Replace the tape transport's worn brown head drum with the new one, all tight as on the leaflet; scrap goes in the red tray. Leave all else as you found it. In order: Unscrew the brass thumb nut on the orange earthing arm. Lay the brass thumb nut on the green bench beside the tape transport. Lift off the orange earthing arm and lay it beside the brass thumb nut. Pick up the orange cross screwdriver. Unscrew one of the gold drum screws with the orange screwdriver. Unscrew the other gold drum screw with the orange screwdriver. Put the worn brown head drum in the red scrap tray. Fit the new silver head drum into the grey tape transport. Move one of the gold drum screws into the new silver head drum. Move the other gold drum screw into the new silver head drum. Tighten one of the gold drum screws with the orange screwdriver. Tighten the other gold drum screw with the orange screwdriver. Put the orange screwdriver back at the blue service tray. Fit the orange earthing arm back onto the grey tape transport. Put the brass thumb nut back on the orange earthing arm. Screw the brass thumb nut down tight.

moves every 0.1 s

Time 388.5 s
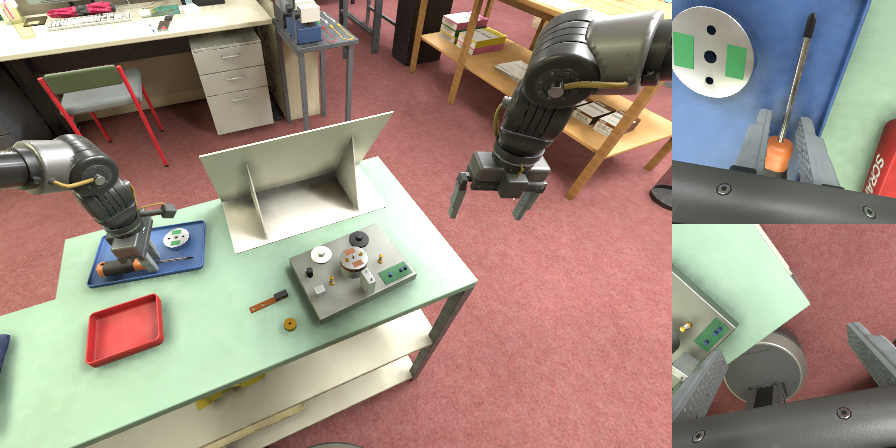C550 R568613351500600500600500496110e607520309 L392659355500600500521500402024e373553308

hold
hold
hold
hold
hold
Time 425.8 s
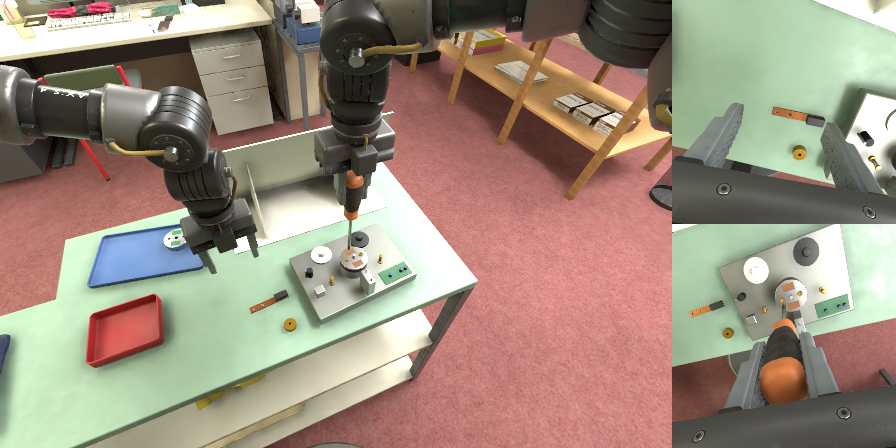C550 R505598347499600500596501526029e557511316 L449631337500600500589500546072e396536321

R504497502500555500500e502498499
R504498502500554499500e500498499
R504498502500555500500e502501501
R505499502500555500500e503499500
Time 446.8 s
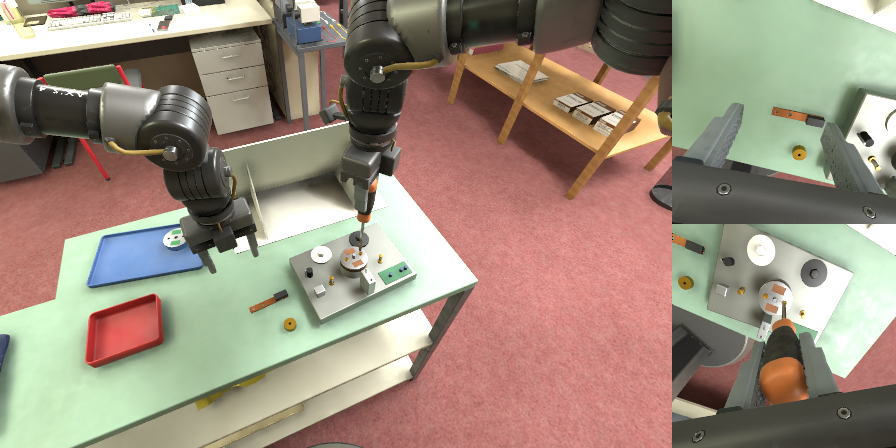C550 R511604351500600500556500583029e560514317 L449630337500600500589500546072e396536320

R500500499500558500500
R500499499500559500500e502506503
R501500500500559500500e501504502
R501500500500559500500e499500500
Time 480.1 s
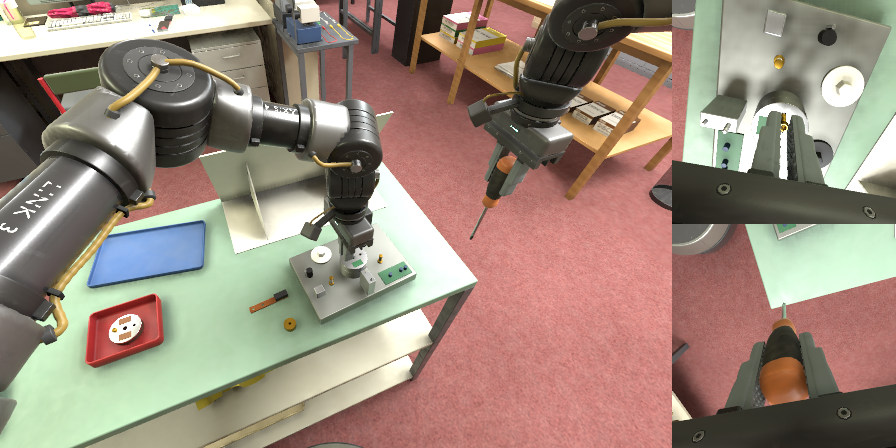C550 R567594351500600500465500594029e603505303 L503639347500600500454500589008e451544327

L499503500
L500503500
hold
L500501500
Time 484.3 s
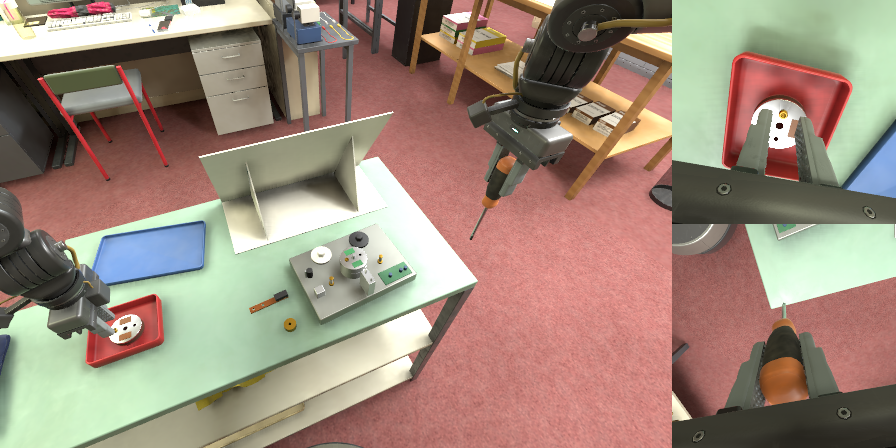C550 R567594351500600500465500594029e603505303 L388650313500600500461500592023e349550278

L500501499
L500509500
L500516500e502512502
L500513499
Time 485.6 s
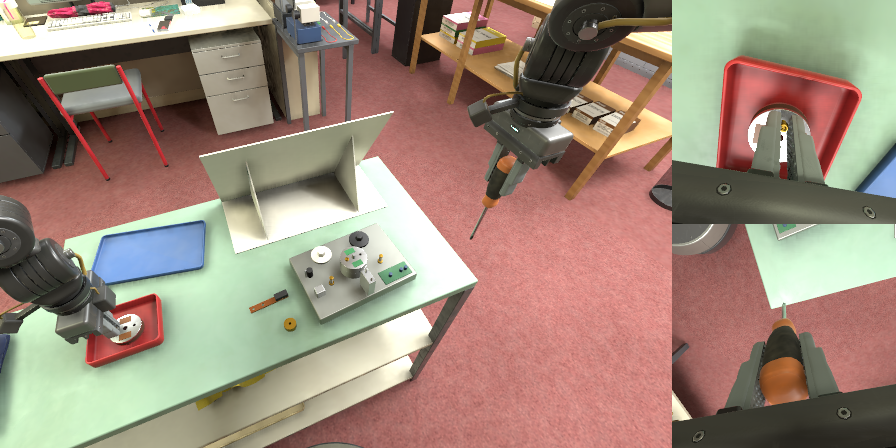C550 R568594351500600500465500594029e603505303 L388655313500600500462500592008e349553279

L500490500
L502486500
L509481502
L519477506500499500500
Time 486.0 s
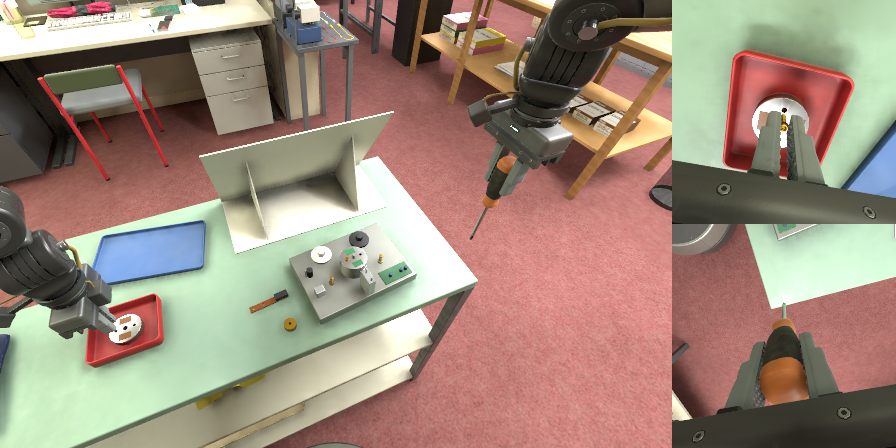C550 R568594351500600500465500594029e604505303 L390649313500600500462500592008e349551279

L536479511
L552484516499499500500
L559489519499499500500e540490553
L562491519e545489552
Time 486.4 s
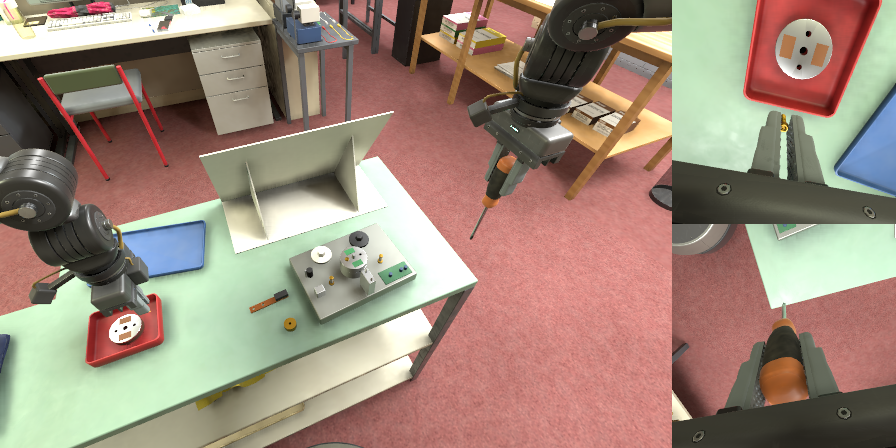C550 R568594351500600500465500594029e603505303 L410641320500600500460500592008e361547296

L563491519500499500500
L561491518
L561491518500499500500
L563492519500499499500
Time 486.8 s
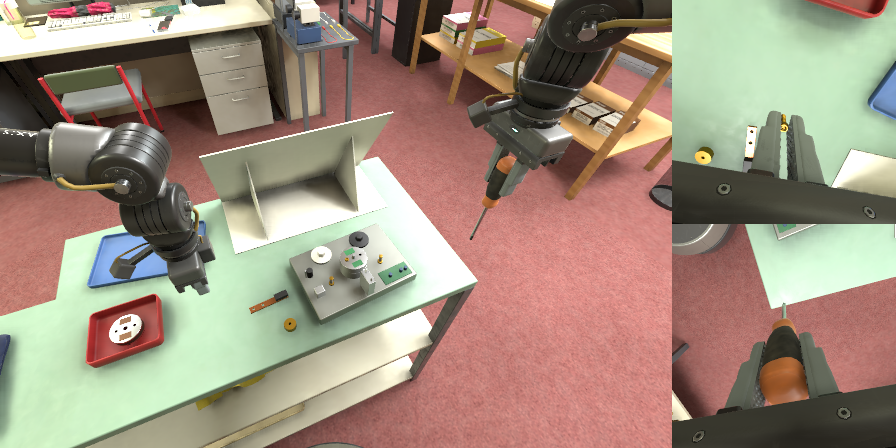C550 R568594351500600500465500594029e603505303 L438638328499600500459500591008e384544316

L563492520500499499500e560486528
L562491519e563481523
L562490519501499500500e562487518
L562491519e560494513
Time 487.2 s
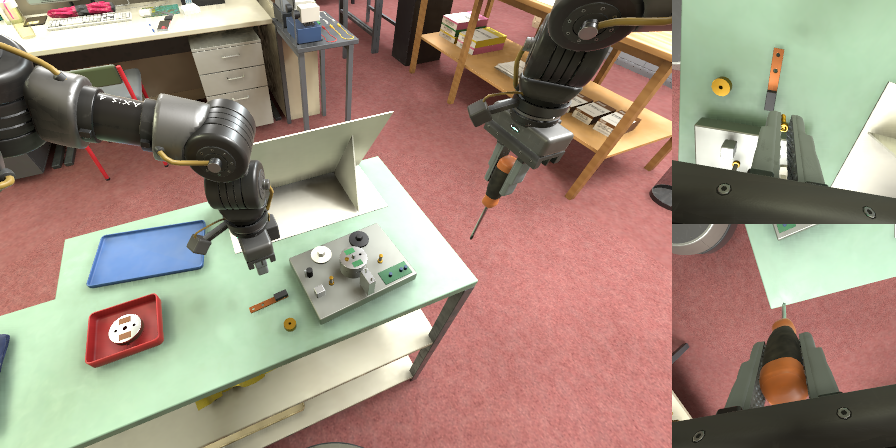C550 R567594351500600500465500594029e603505303 L465634336500600499457500590008e411539326

L562491519501499500500
L562492519
L562492519500499499500
L560494519500498499500
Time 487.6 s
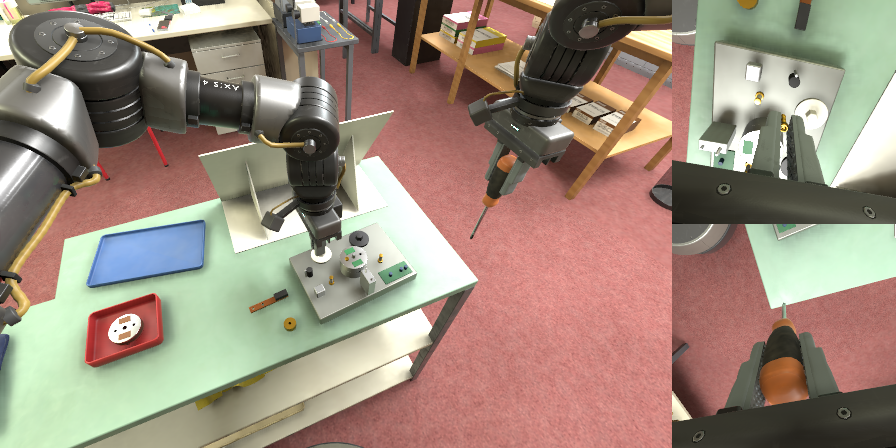C550 R567593351500600500465500594029e603505303 L493630345500600499456501590008e439538328

L551502516
L540510512e546508492
L524517508
L508521504
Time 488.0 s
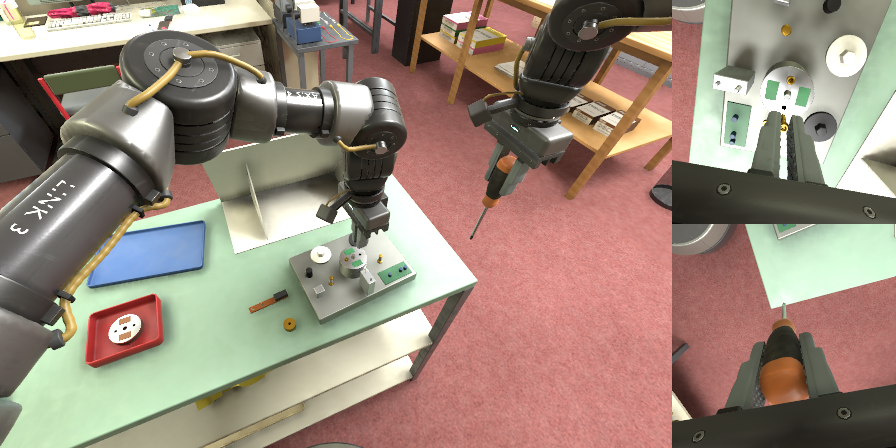C550 R567594351500600500465500594029e603505303 L511634350500600499455501589008e459542325

L500517502
L498508501
hold
hold
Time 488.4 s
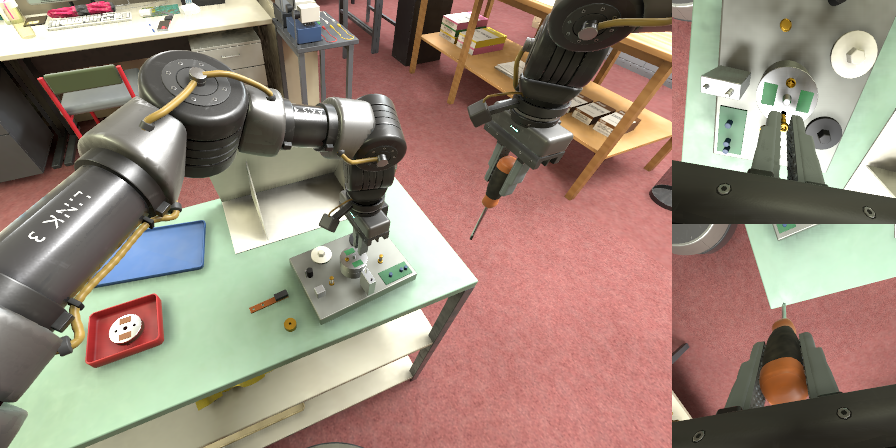C550 R568594351500600500465500594029e603505303 L511638351500600500455500589008e460546325

hold
hold
hold
hold
L499500499
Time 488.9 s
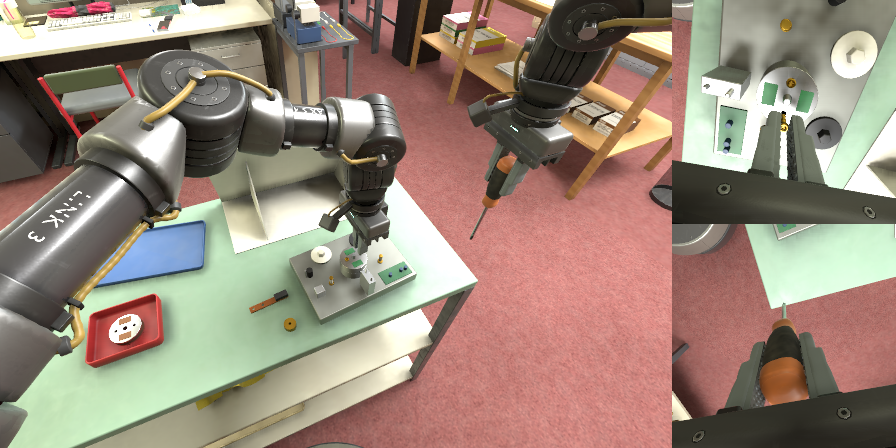C550 R567594351500600500465500594029e603505303 L511638351500600500455500589008e460546325

hold
L499501500
L499503500
L499504500
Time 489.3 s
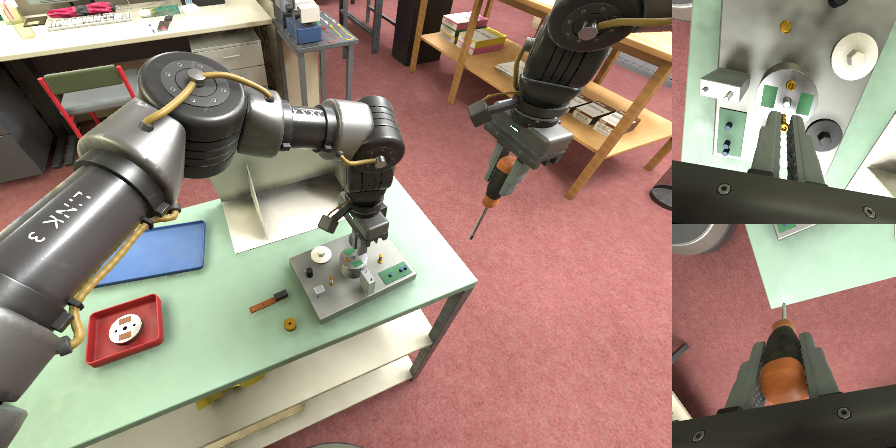C550 R567594351500600500465500594029e603505303 L511639350500600500455500589008e460546325

L500503500
L500502500
hold
hold
hold
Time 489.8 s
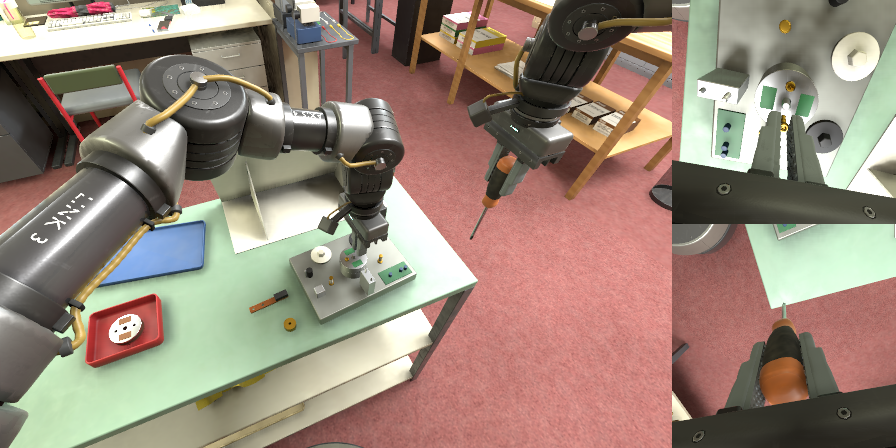C550 R567594351500600500465500594029e603505303 L511640351500600500455500589008e460547325

L500506499
L500511499
L500509500
L499504500501499500512
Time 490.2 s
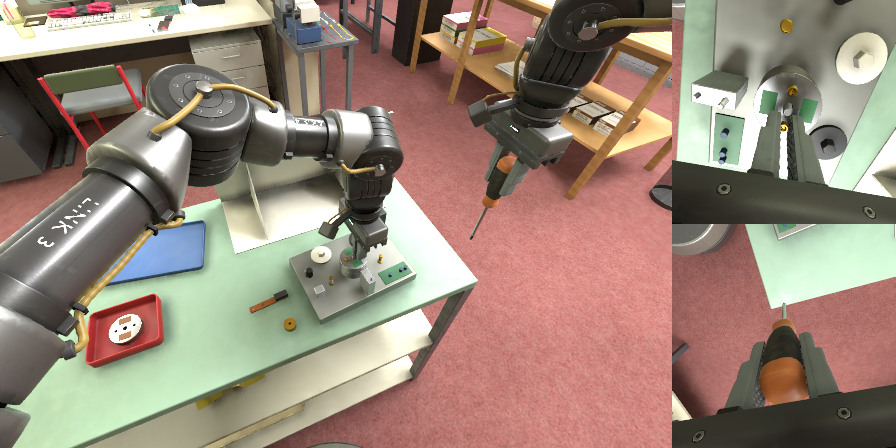C550 R567594351500600500465500594029e603505303 L511643350500600499455501589008e461549325

L499501500
L499500500500500500500
hold
L499497500
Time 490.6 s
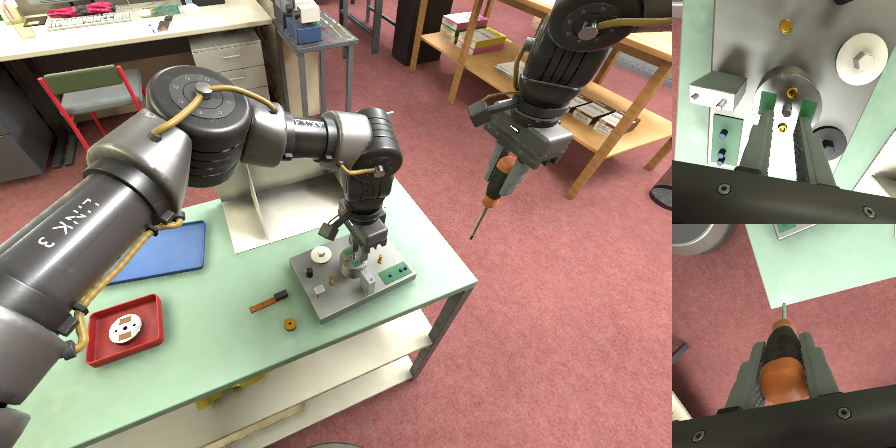C550 R567594351500600500465500594029e603505303 L511644351500600500454500589020e460549325

L498486499500501500500
R497499500 L493475498500503500500
R484500499500498500500 L476474495500507500500
R469501498500496500500 L458478491500510500506e455476507
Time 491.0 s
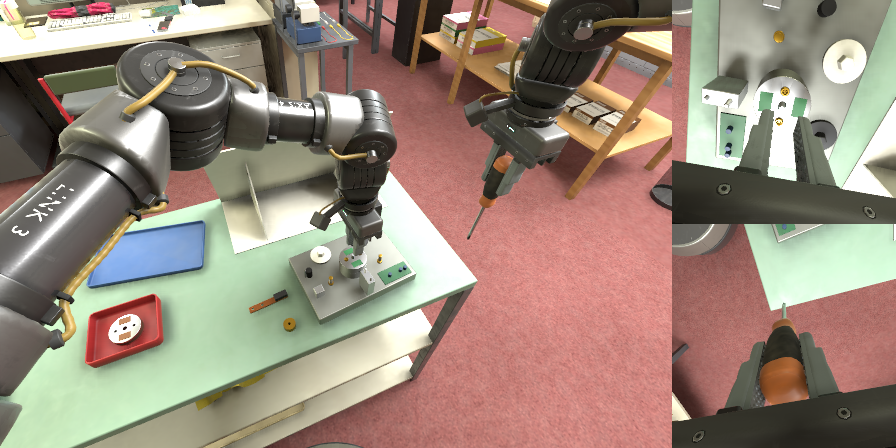C550 R564594351499600500464500593029e601505304 L505635350500600500459500591020e453543327

R453501497500494499500 L447485489499512500500e447478505
R442501496500492500500 L442490488499513500500
R438502496500491500500 L441492487500513500500
R438502496500491500500 L442492487500513500500
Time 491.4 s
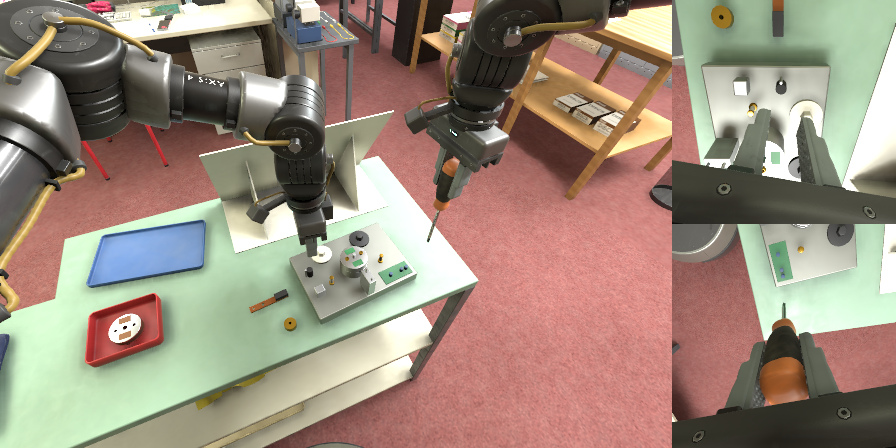C550 R542594349500600500453500588029e586504310 L482629344500600501477499597026e429535328

R437502495500491500500 L443493487499513500500
R439502495500492501500 L445493488499512501500e450490489
R446502496500493501500 L452494489499511501500e457488487
R454502497500493501500 L461495491500509500500
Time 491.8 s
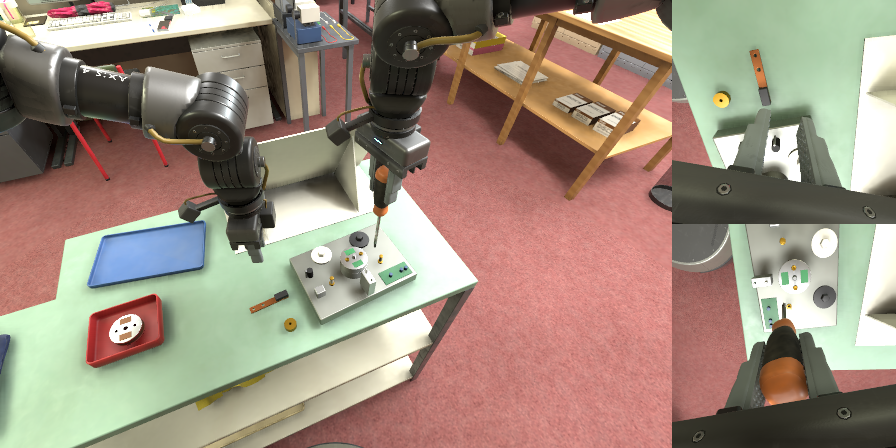C550 R515596347500600500443500582029e565506314 L459627339500600500496500600026e406531323

R466501498500495500500 L471496493500507500500
R475500499501496500500 L478497495499505501500
R487502499 L488499497499503501500
R497504500
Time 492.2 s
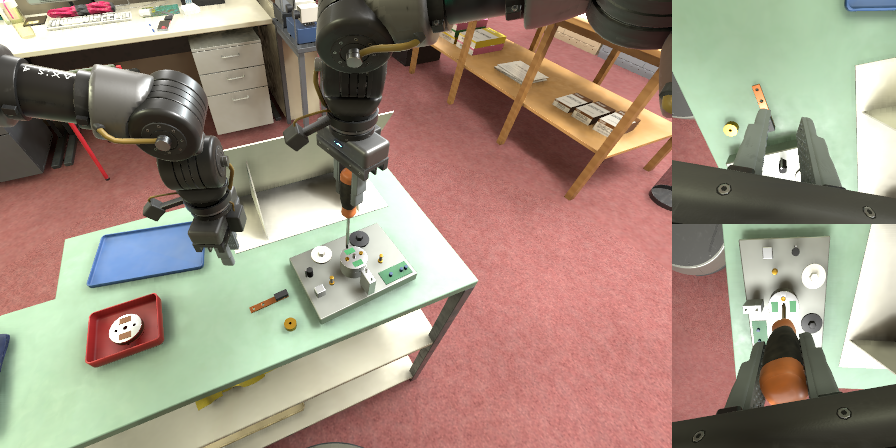C550 R504596347500600500438500578029e554507314 L449625337500600500504500600026e397529320

R501503500
L501500500500499500500
L500500500
hold
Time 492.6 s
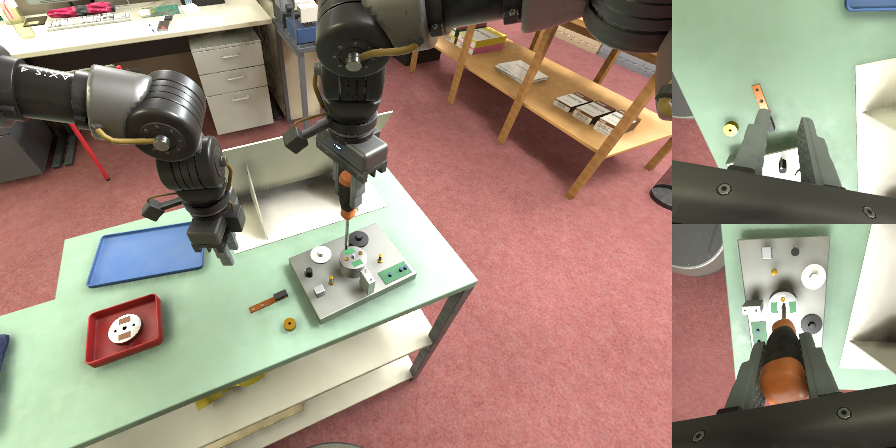C550 R503597347500600500438500578029e554508314 L448625337500600500503500600026e396529319

R500500500500501500500
R501507500500504500500
R502513499500508500500
R502515499500509500500
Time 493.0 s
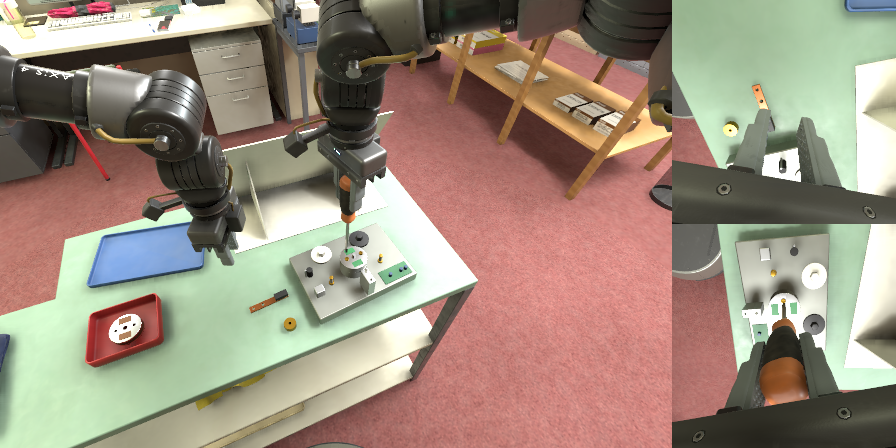C550 R504600347500600500443500582029e554510315 L448625337500600500503500600026e396529320

R501513500500507500500
R500511499500504500500
R500509500
hold
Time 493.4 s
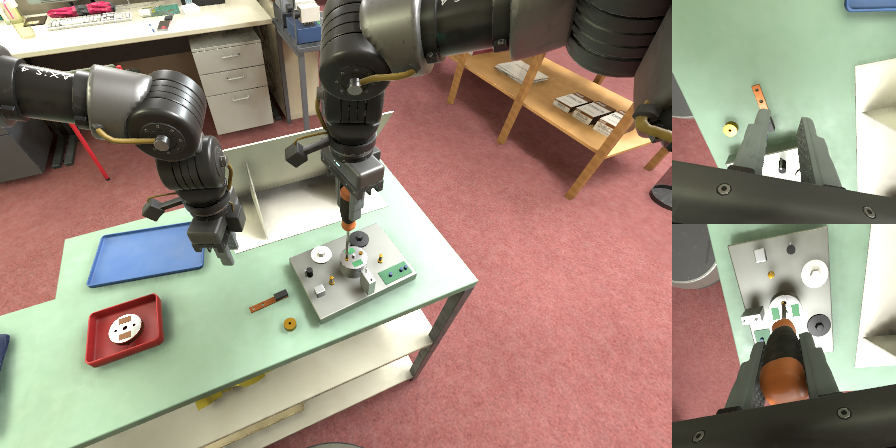C550 R504605347500600500449500586029e555514317 L448625337500600500503500600026e397529320

hold
R500501500500523500500
R500501500500546500500
R500501500500554501500
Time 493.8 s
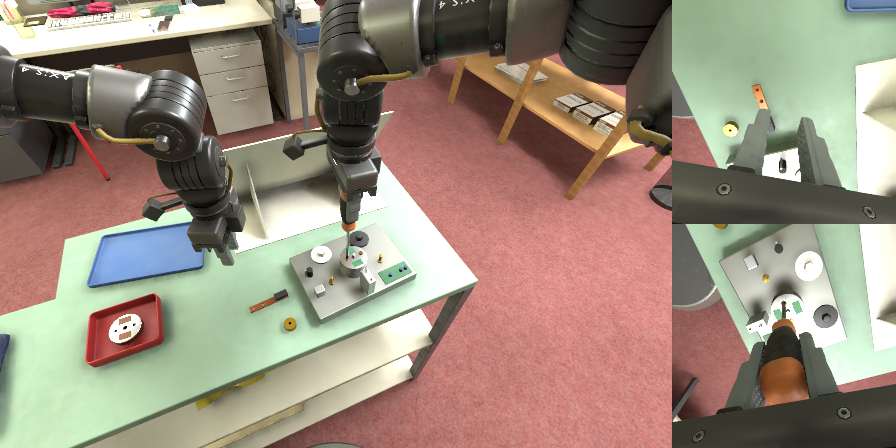C550 R504606347501600500480500598029e555516318 L448625337500600500503500600026e397529320

R501501500500555501500e504505503
R500501500500555501500e501501501
R500501500500554500500e500501500
R500501500500554500500e500502501
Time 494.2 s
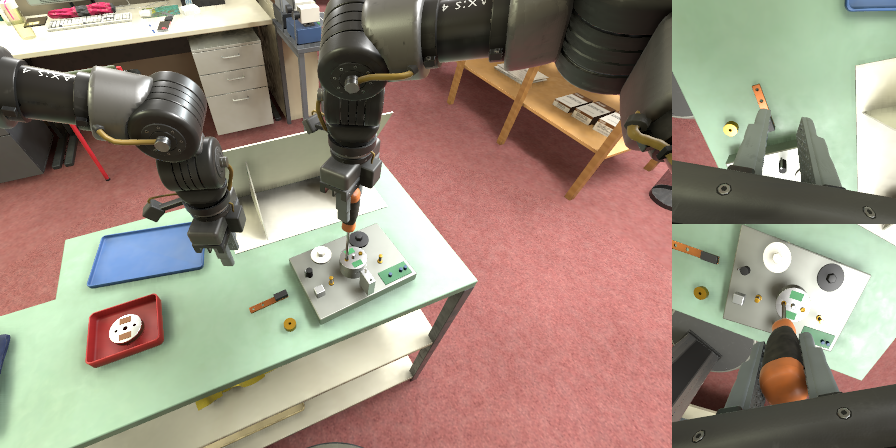C550 R504606347500600500560500580029e556518319 L448626337500600500503500600026e396530320

R500501500500554500500e500499500
R500501500500555500500
R500501499500555500500e499501500
R500501500500555500500e499498499
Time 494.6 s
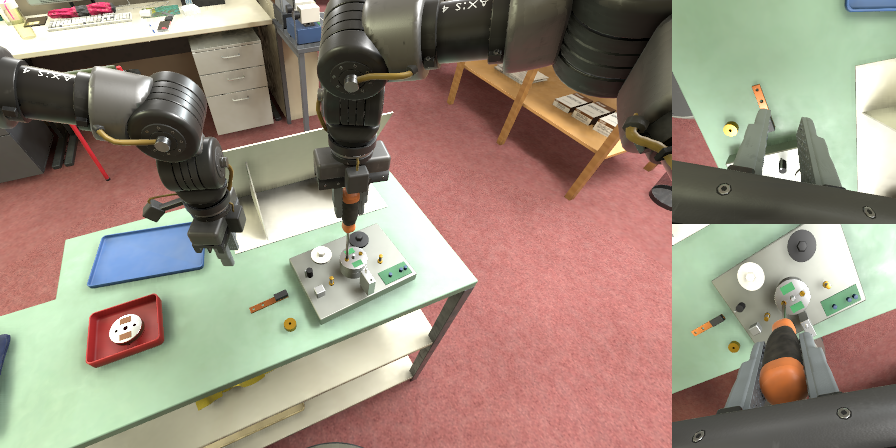C550 R504606347500600500599500510029e556518319 L448626337500600500503500600026e396530320

R500501500500554500500e499500500
R500501500500555500500e500502501
R500501500500555500500e500500500
R500501500500555500500e499500500
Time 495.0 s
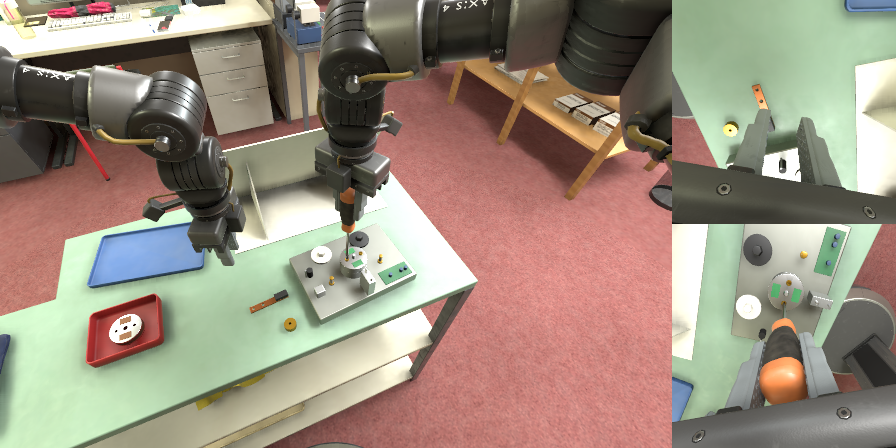C550 R504606347500600500575500433029e556518319 L448626337500600500503500600026e397530320

R500501499500554500500e499500500
R500501499500554500500e499500500
R500501500500555500500e499502501
R500501500499554500500e498500500
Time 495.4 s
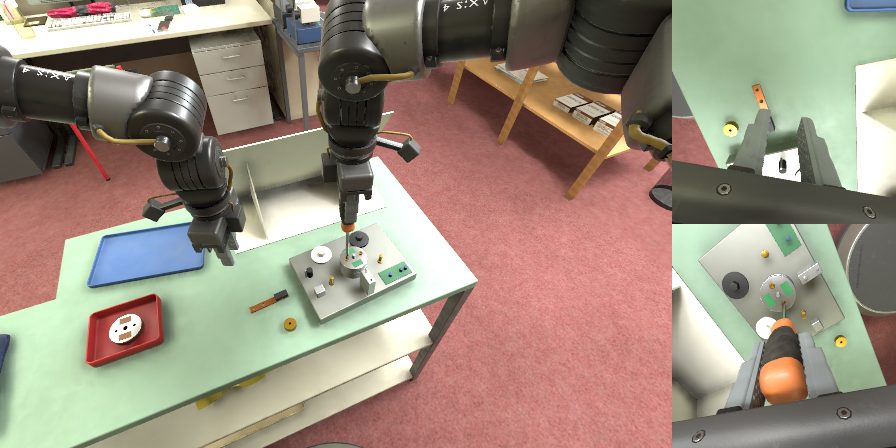C550 R504606347500600500502500400029e556518319 L448626337500600500503500600026e397530320

R500501500499555500500
R500501499500554500500e499501500
R500500500500549500500
R500496500500520500500e499496499
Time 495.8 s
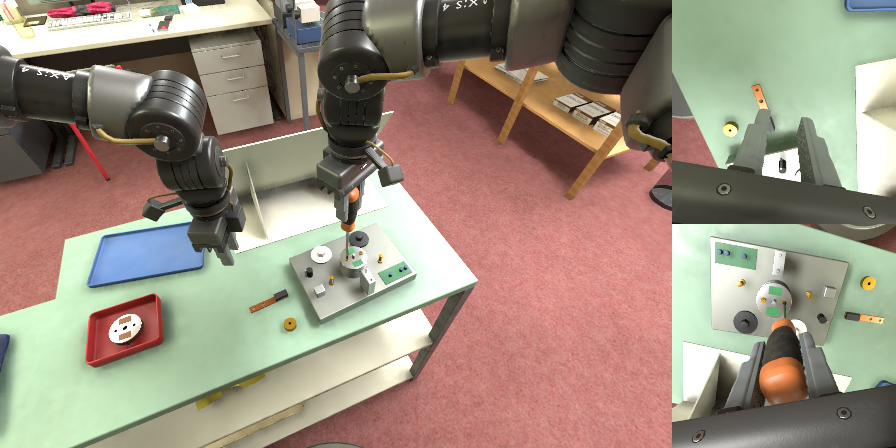C550 R504606347500600500430500429029e556518319 L448625337500600500503500600026e396529320

R500492500500486500500e498489496
R500493499500461500500e497486494
R501497499500447500500e497490496
R500498500500442500500
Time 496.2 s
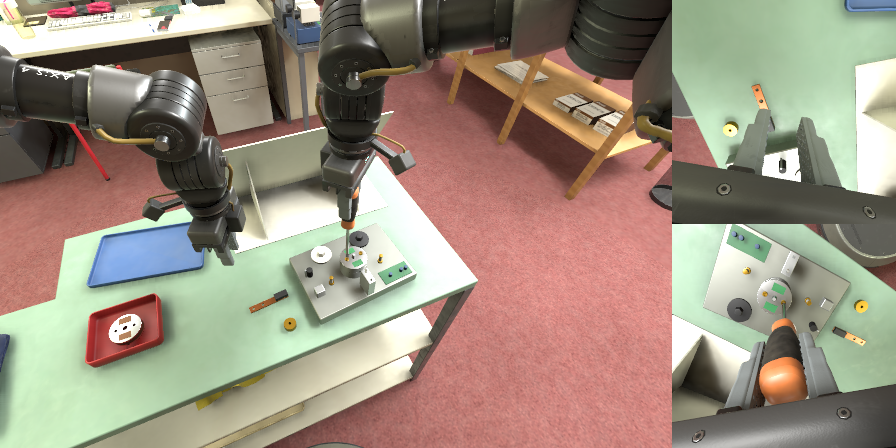C550 R504604347500600500470500405029e555514317 L448626337500600500503500600026e397530320

R500499500500442500500
R500500500500441500500
R500499500500441500500
R500499500500442500500e492486492
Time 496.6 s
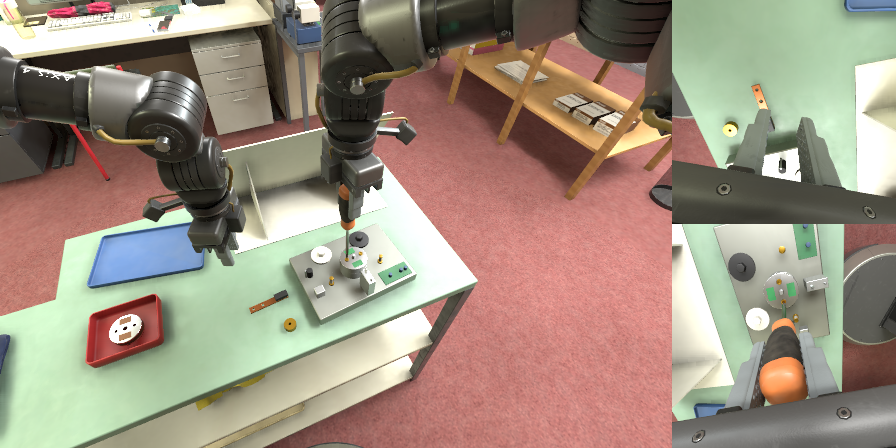C550 R504604346500600500556500417029e553509315 L448626337500600500503500600026e397530320

R500499500501442500500
R501499500500441500500
R501500500500441500500e496493496
R500500500500442500500e500499499
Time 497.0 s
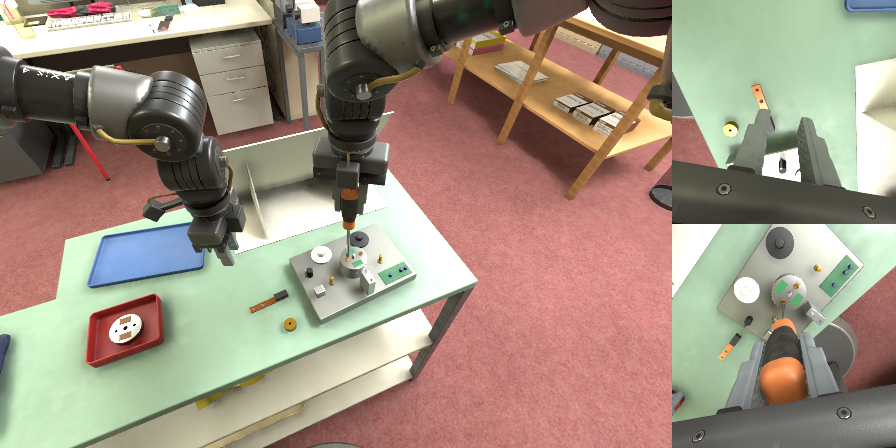C550 R504604347500600500600500493029e550505312 L448626337500600500503500600026e397530320

R500499500500442500500e500500500
R500499500500441500500e500499499
R500500500500442500500e500500500
R500500500500441500500e500500500
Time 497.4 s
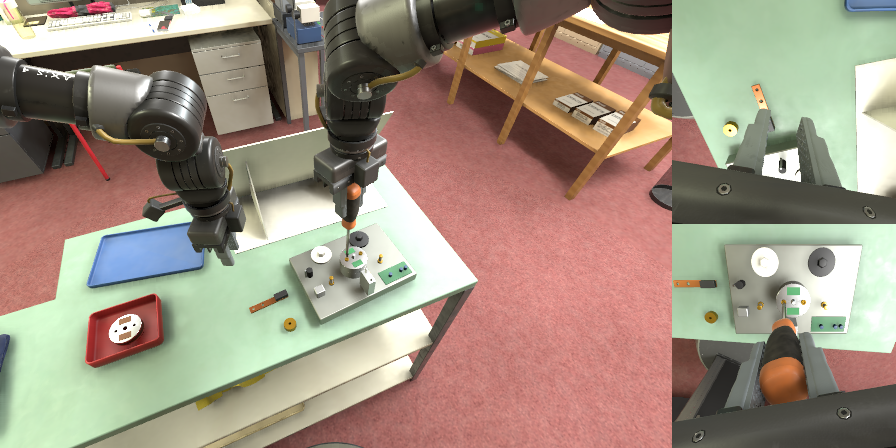C550 R504604347500600500569500573029e550504312 L448626337500600500503500600026e397530320

R500499500500441500500e500498499
R500500500500441500500e500500500
R500500500500442500500e501501501
R500501500499441500500e500500500
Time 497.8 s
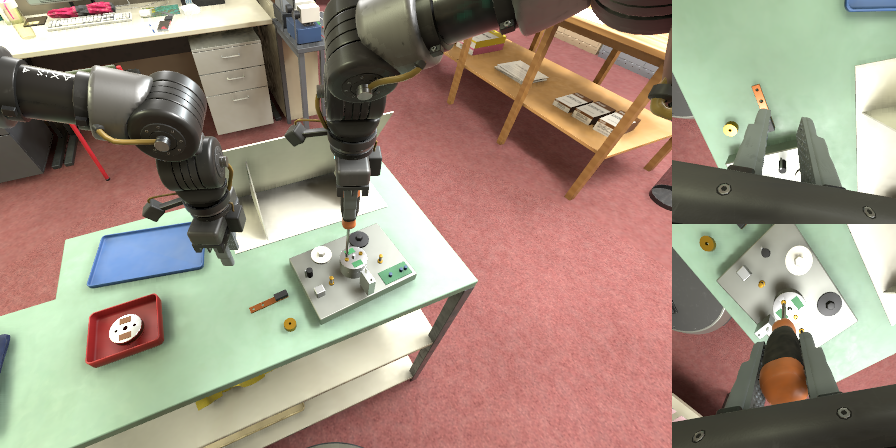C550 R504604347500600500486500599029e550504312 L448626337500600500503500600026e397530320

R500502499499443500500e500502501
R500505499500455500500
R500507500500470500500e502507504
R500504500500484500500e503507504
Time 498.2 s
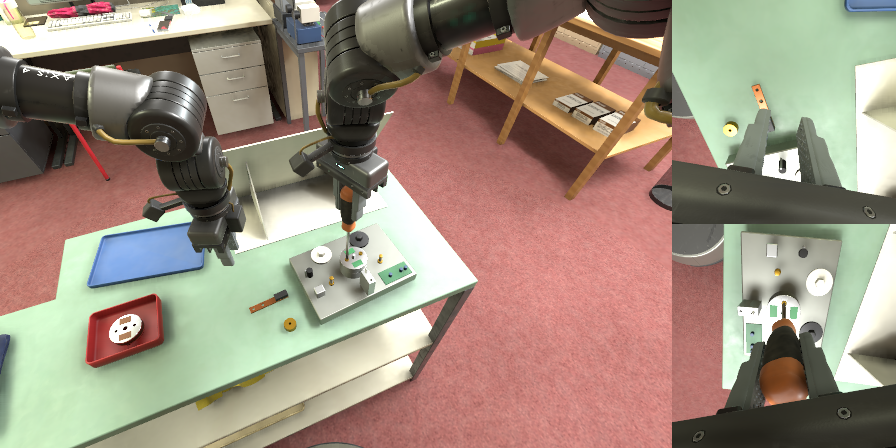C550 R504606347500600500427500568029e550506313 L448626337500600500503500600026e397530320

hold
hold
hold
R500501499500525500500
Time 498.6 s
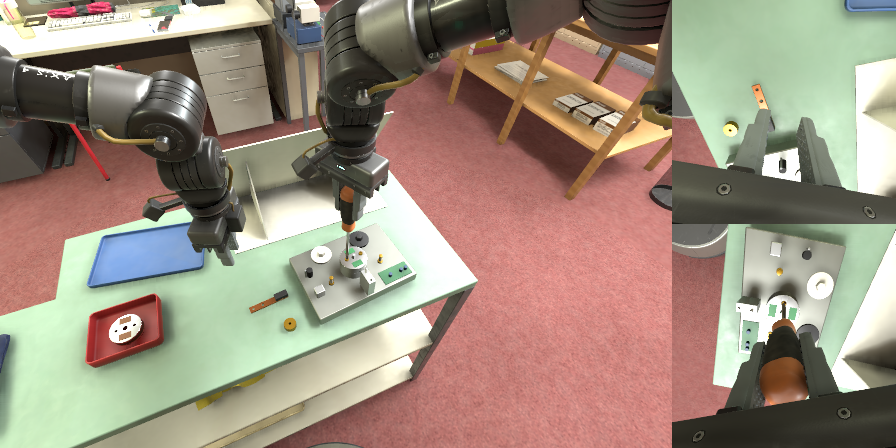C550 R504606347500600500423500564029e550506313 L448626337500600500503500600026e396530320

R500501500500550500500
R500501500499559501500
R501501500500559501500
R500501500500559501500
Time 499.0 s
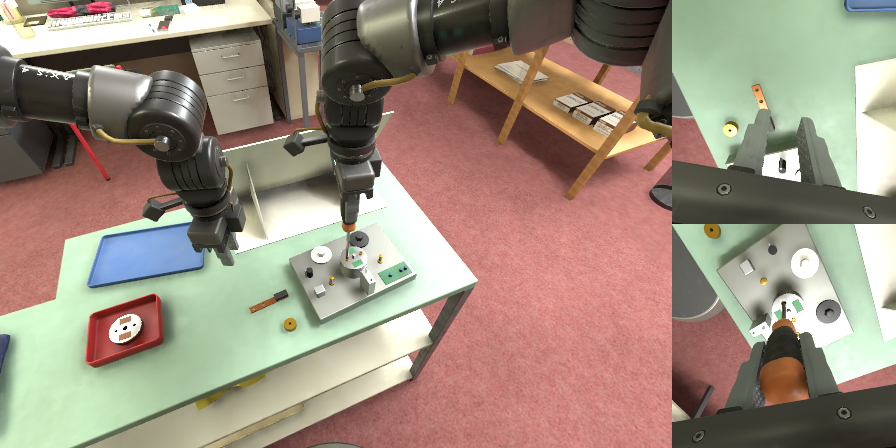C550 R504606347500600500493500600029e553512316 L448626337500600500503500600026e396530319

R500501500500560501500
R500501500500559500500
R500501500500560501500
R501501500500559501500e503506503
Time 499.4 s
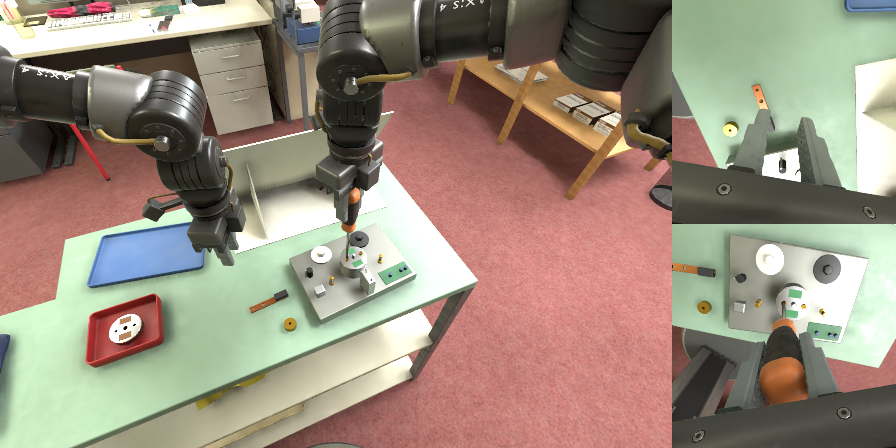C550 R504606347500600500574499568029e556518319 L448626337500600500503500600026e397530320

R500501500500560501500e501502501
R500501500500559500500e499500500
R500501500500558500500e499501500
R500501500500558500500e499500500
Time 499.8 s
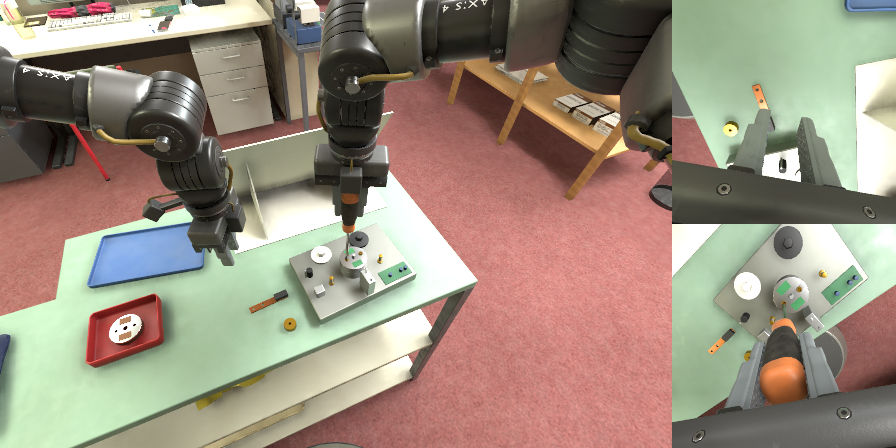C550 R504606347500600500599500484029e556518319 L448626337500600500503500600026e397530320

R500501500500558500500e499500500
R500501500500558500500e499502501
R500501500500559500500e499500500
R500501500500560500500e500501500
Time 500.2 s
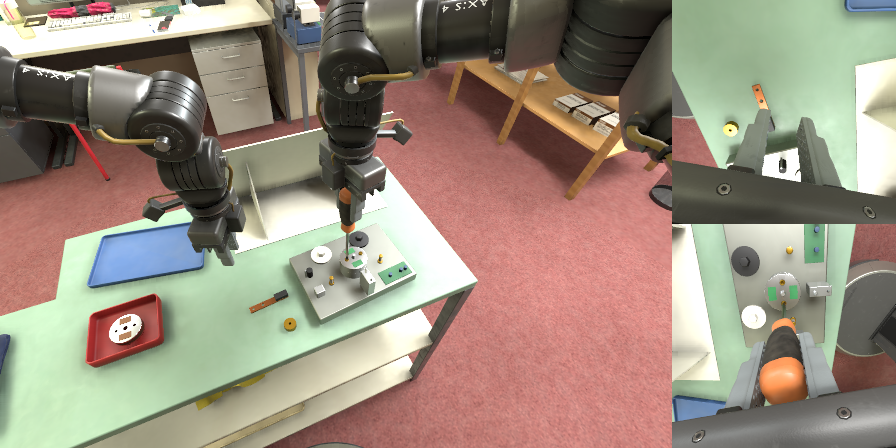C550 R504606347500600500550500413029e556518319 L448626337500600500503500600026e396530320

R500501500500558500500e499500500
R500501500500558500500e499500500
R500501500500559500500e500502501
R500501500500558500500e500500500
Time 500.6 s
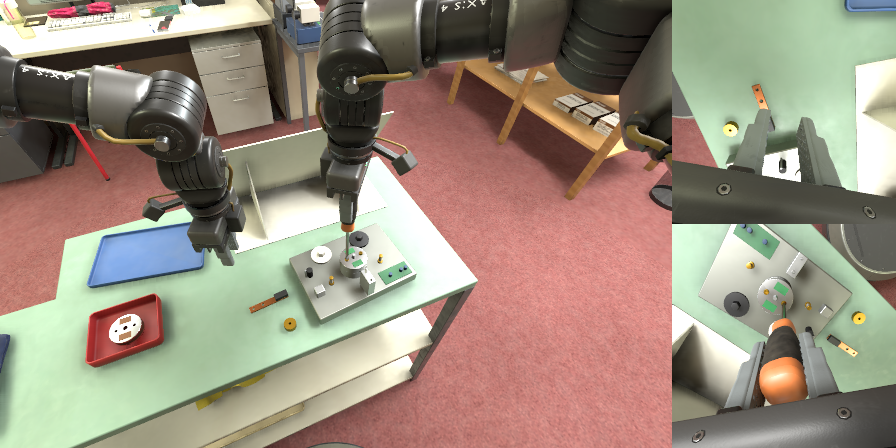C550 R504606347500600500463500407029e556518319 L448626337500600500503500600026e396530320

R500500500500552500500e500500500
R500496499500522500500
R500492500499487500500
R500493500499461500500
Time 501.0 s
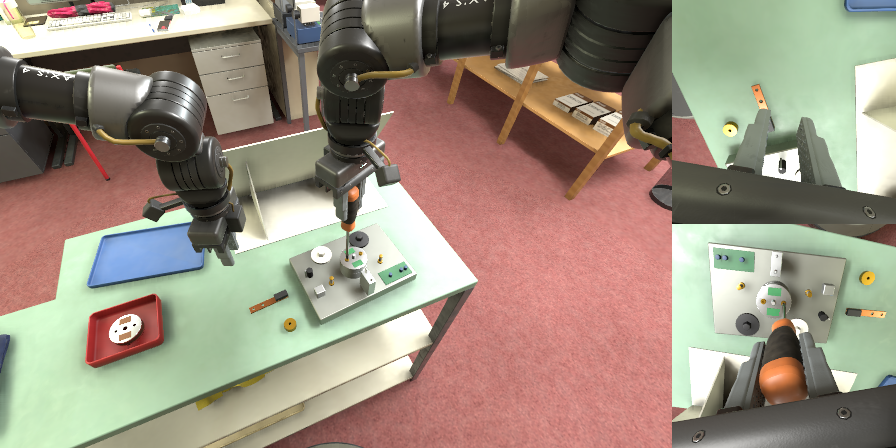C550 R504605346500600500435500424029e556517318 L448626337500600500503500600026e396530319

R500496499500447500500
R500499500501442500500
R501500500501441500500
R501499500500441500500
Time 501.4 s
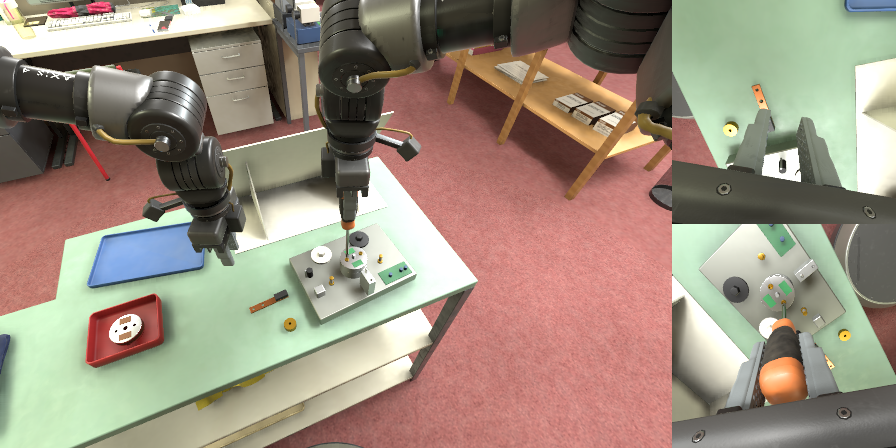C550 R504604346500600500514500401029e554512316 L448626337500600500503500600026e397530320

R500499500500441500500e493485492
R500499500500441500500
R500499500500441500500
R500499500500442500500
